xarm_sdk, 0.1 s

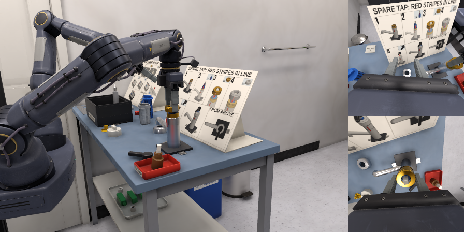R 536 -77 156, 0 0 -100, 14 -99 0, 49. L 516 147 229, 76 -9 -64, -11 -99 0, 44. Base. Camera 320 -995 377, 23 94 -26, 97 -24 -4
right.set_servo_cartesian([535.5, -76.8, 155.7, -180.0, 0.2, 7.8])
right.set_gripper_position(380)
left.set_servo_cartesian([515.8, 147.0, 228.6, 180.0, -50.2, -6.6])
left.set_gripper_position(343)
base.move(0.0, 0.0, 0.0)

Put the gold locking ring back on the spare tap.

right.set_servo_cartesian([536.6, -76.6, 153.0, -180.0, 0.2, 7.8])
right.set_gripper_position(306)
left.set_servo_cartesian([515.8, 147.0, 228.7, 180.0, -50.2, -6.6])
base.move(0.0, 0.1, 0.0)
